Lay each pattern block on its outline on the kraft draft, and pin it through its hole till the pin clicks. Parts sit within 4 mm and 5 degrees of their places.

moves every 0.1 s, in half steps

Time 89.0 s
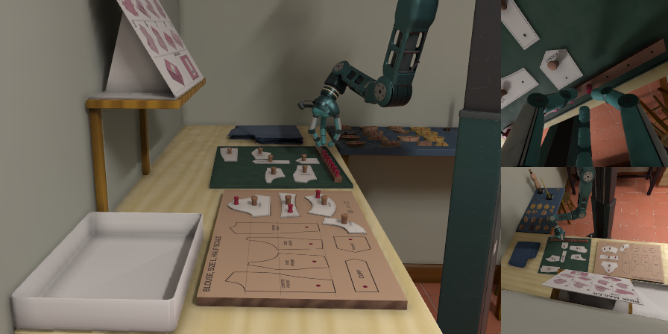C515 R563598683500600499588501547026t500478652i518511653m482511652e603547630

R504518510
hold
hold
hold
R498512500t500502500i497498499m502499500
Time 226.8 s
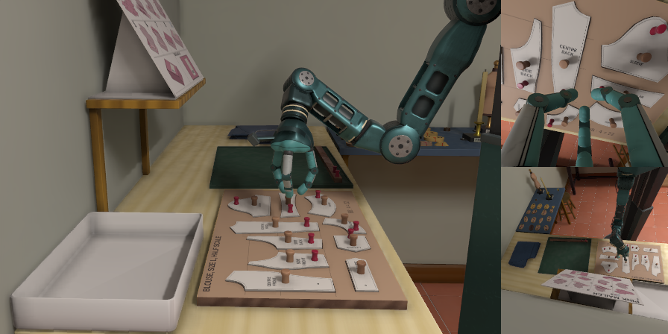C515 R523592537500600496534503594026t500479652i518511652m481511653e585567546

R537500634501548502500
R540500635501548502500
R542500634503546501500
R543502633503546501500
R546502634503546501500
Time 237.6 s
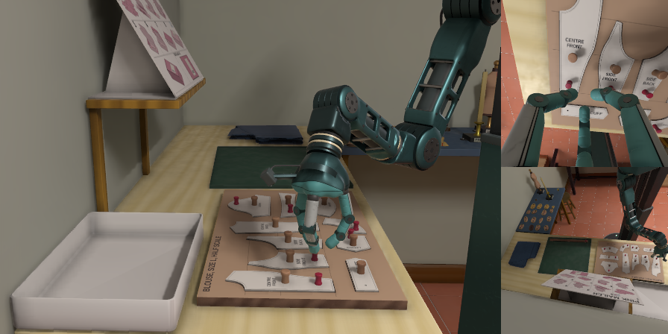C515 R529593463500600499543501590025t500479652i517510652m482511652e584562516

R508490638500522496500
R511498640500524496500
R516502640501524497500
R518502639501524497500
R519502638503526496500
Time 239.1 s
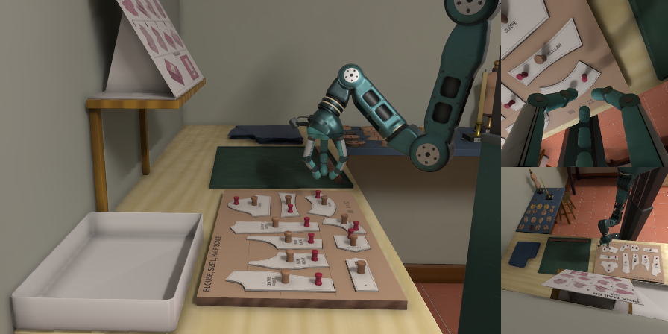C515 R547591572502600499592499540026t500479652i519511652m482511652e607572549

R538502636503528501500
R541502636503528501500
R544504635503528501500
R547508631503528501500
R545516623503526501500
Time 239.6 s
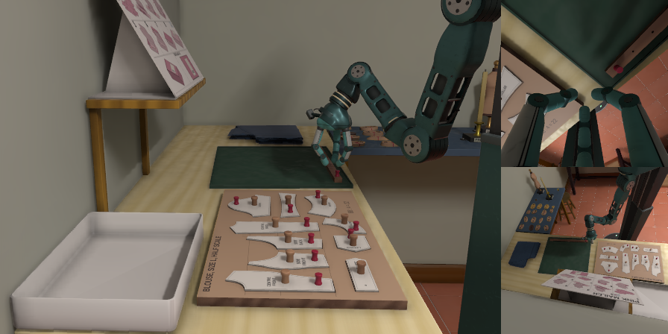C515 R558593605501600499599500516026t500479652i519511652m482511652e606571560

R540526603503522501500
R529532579503518501500
R518534549503512501500
R509530527
R504520512
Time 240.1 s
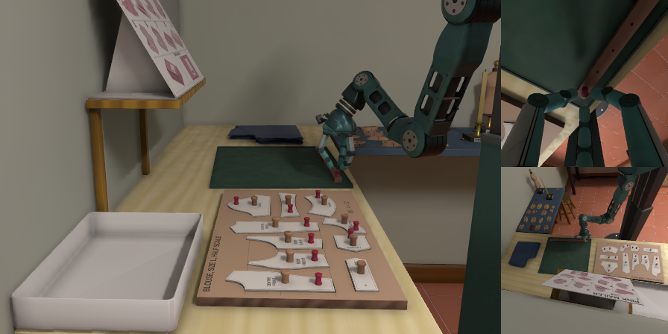C515 R564600620500600500600500505026t500479652i519511652m482511652e607569566

hold
hold
hold
R499512498t500505500i497498500m503498500
R499524498
R500524500t500505500i497498500
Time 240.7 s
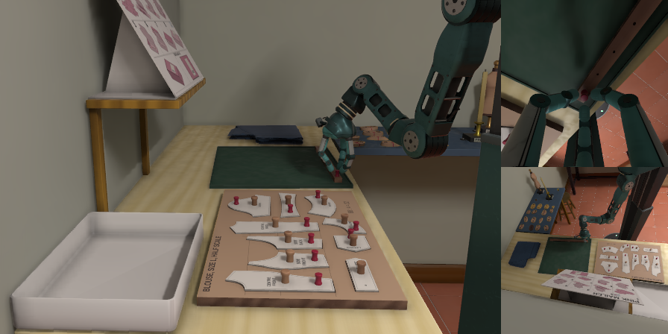C515 R564603620500600500600500505021t500482652i517510652m483510652e608570565

R500516500t500505500i496498500m504498500
R500510500t500505500
R500504500t500505500i496498500m504498500
Rt500504500i496498500m504498500
R500498500500502500500i496498500m504498500
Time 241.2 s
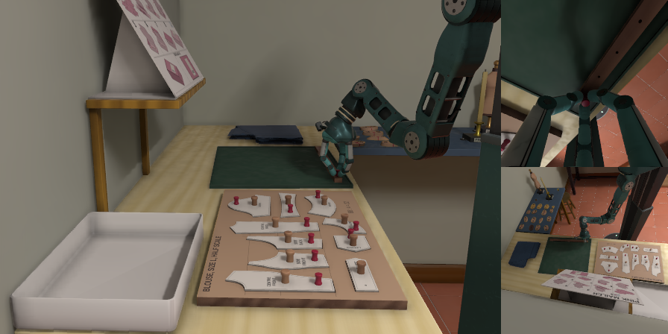C515 R564605620500600500600500505010t500489653i512507652m488507652e608570565

R500498500t500501500i499500500m501500500
R500494500t500504498i495497497m504497497
R500478500t500508495i491495494m509495494
R499460498500498500500t500510495i488493493m511493493
R494444480500494500500t500509495
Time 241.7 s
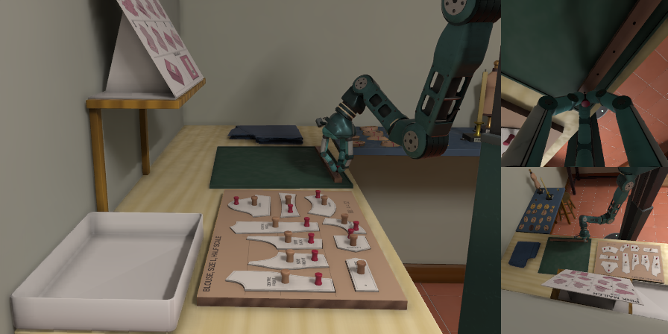C515 R564602620500600500600500505006t500490652i511506652m490506651e607569566

R489438456500490500500i490494494
R479452419499482498500
R469474388498474496500
R466490369498470496500
R469496365498470496500
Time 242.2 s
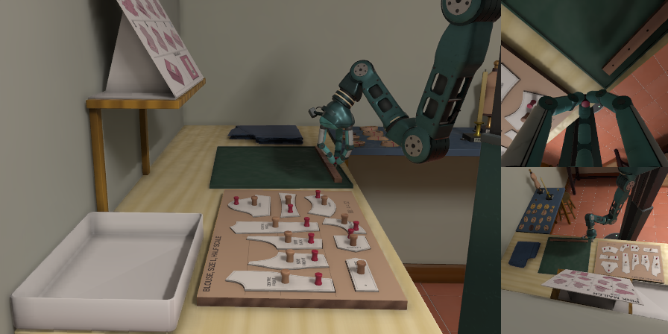C515 R558591598501600501598498522006t500491652i510506651m490506651e606571558

R472500366499468498500
R474502367497468499500
R477502368496468497500
R478500365496468497500
R480500364497468499500
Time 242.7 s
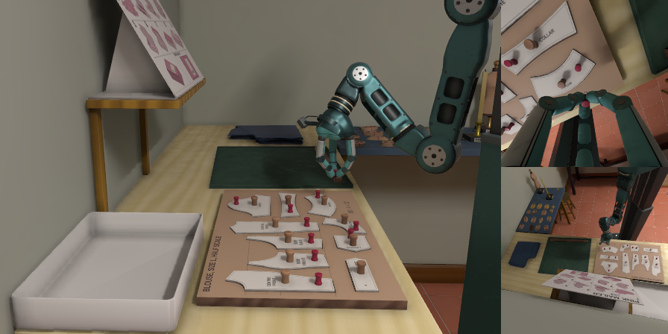C515 R552591564504600501587496548006t500491652i510506651m490506651e610573546

R482502365496468500500
R486502363496466500500
R486500363496466500500
R486500363496468502500
R487502365495468503500
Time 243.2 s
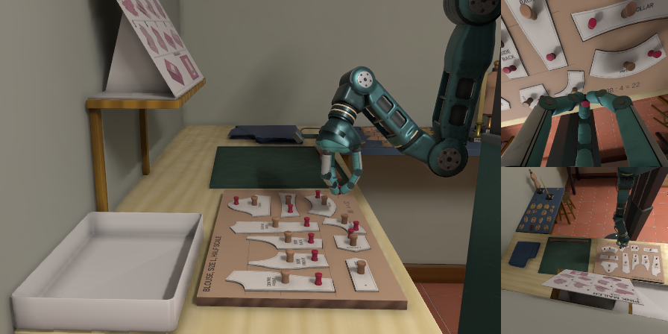C515 R548591530504600501570497571006t500491652i510506651m490506651e610573542

R490502363494468501500
R492500362496470500500
R492500362496470502500
R494500361497470504500
R498502361497470504500
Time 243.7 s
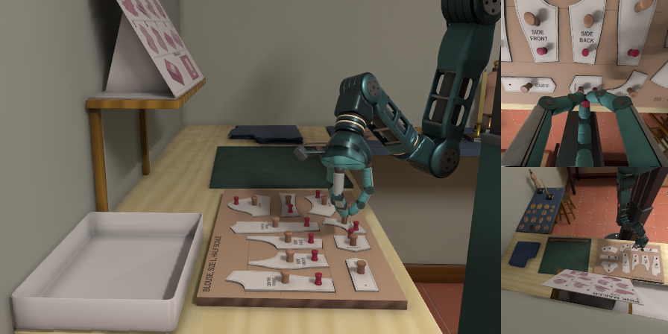C515 R547591499503600500550499586006t500491652i510506651m490506651e602572534

R501502362497472504500
R503504366499474503500
R503506370499474503500
R505512387499478503500
R505516410499484503500
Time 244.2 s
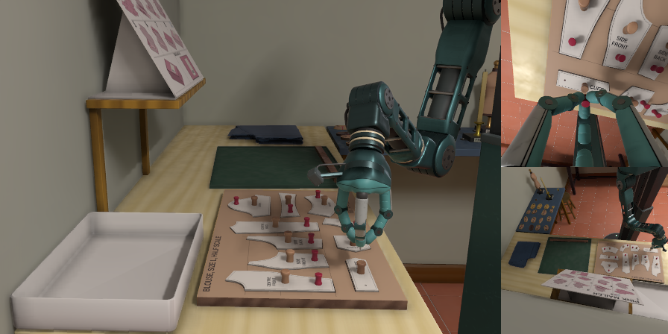C515 R548592465501600501528499596006t500491652i510506651m490506651e594567519

R503518440498490501500
R501518466498492501500
R499512485
hold
hold
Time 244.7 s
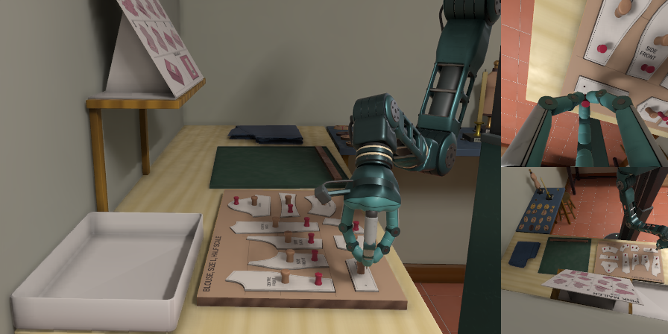C515 R548596453500600501521499598006t500491652i510506651m490506651e593565514

hold
R500518500
R499532498
R502536499
R500526500
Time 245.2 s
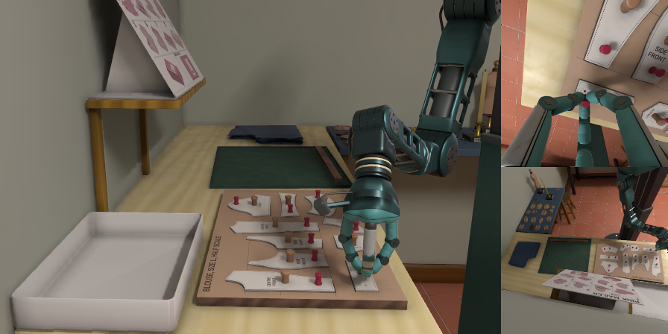C515 R548601453500600501521499598006t500491652i510506651m490506651e594566516

R500520500
R500514500
R500512500
R501512502
hold
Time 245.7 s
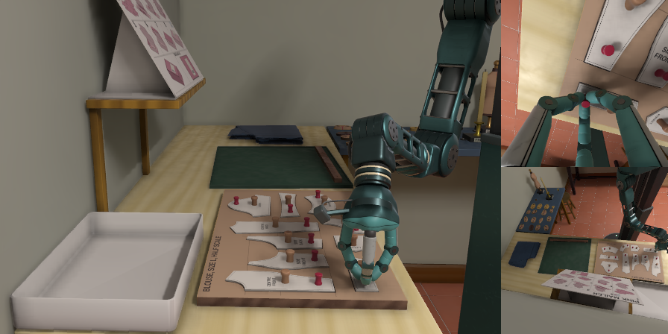C515 R548604453500600500521500598005t500491651i510506651m490506651e595566516

R502508504500500500500
hold
hold
R501514502t500510495i487492492m512492493
R502522504t500516491i479488486m520488487
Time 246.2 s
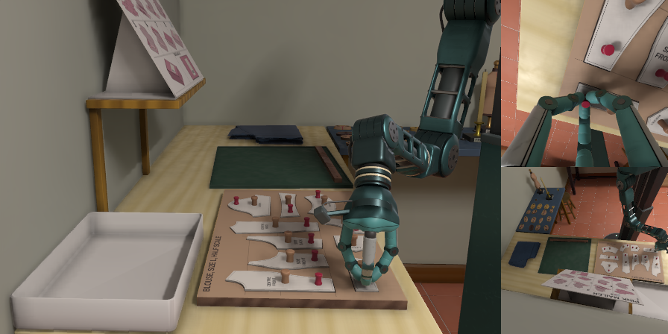C515 R548605453499600500521500598005t500491651i510506651m490506651e595566517

R503528505t500519489i477486483m523486484
R504530507i477486483m523486483
R505536509t500518489
R505540509
R505538509t500519488i475485481m525486481
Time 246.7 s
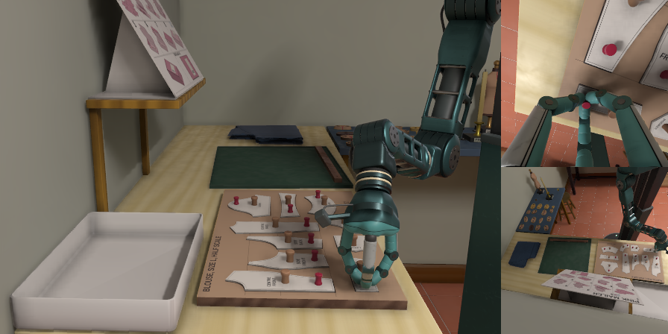C515 R548606453498600498521502598004t500493650i510506650m490506650e596567518

R505536509
R504528507
R502516504m525486482
R501506502
R500498500
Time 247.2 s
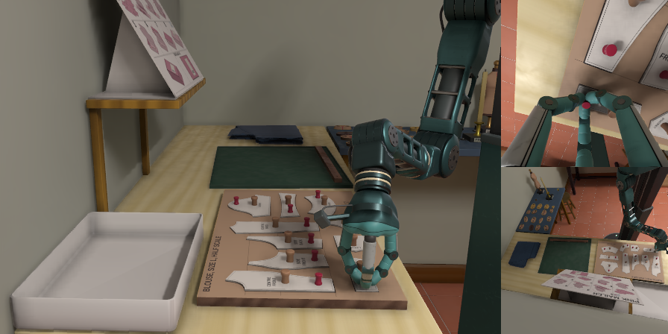C515 R548606453500600500521500598004t500492650i510506650m490506651e596567517

R500496500
hold
hold
hold
R500500500t500515491i481489487m520489486
Rt500505497i493496496m507496496
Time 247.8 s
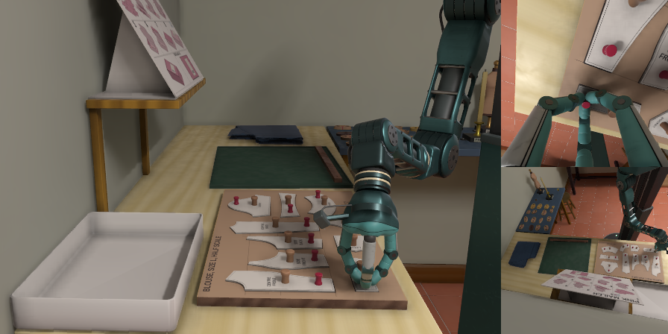C515 R548606453500600500521500598004t500492651i510506651m490506651e595567517

Rt500499500i501500500m499500500
Rt500499500
Rt500499500i501501500m499501500
Rt500498500i501501500m498501500
Rt500492500i505503500m495503500
R501498502t500485501i512507501m488507501
R501482502t500481501i516509501m485509501
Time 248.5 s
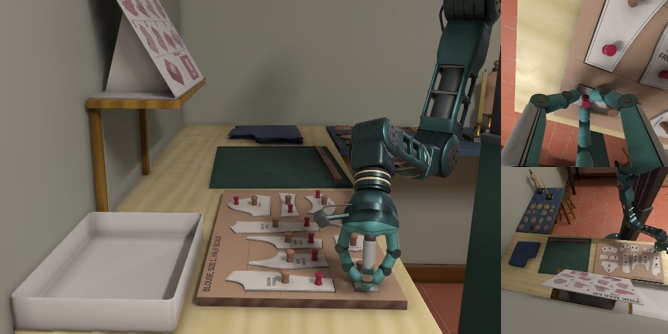C515 R548606453500600500521500598020t500483651i516509651m484509651e595567517

R501460502t500484501
R501434502
R506418508
R520412526
R535420547500500500500
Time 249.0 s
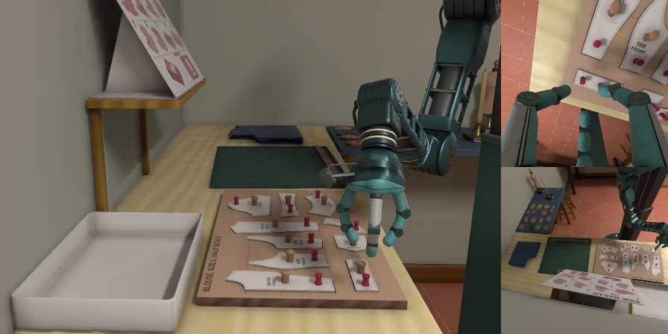C515 R551587457499600500521501598050t500467652i529517652m472516652e593565515

R546450559
R548480559
R540500547m499500500
R526502534
R514502518
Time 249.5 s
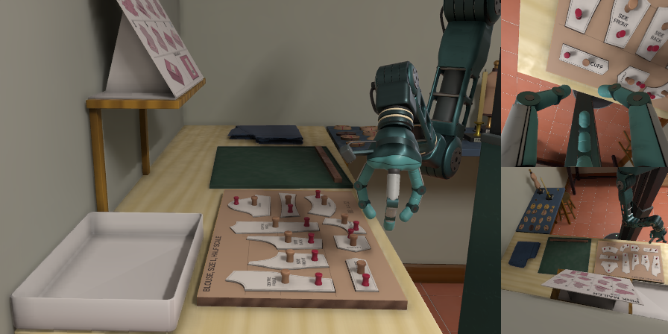C515 R560583468499600499521501598050t500467652i529517652m471517652e599569521

hold
hold
hold
hold
hold
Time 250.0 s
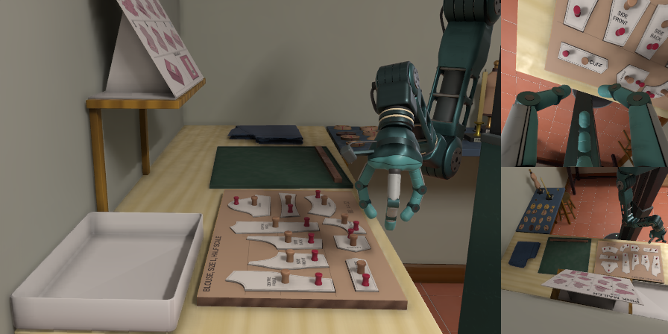C515 R561583469500600500521500598050t500467652i529517652m471517652e599569522

hold
hold
hold
hold
hold
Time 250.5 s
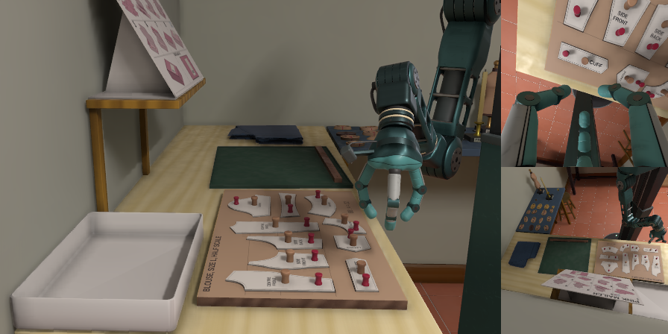C515 R561583469500600500521500598050t500467652i529517652m471517652e599569522

done
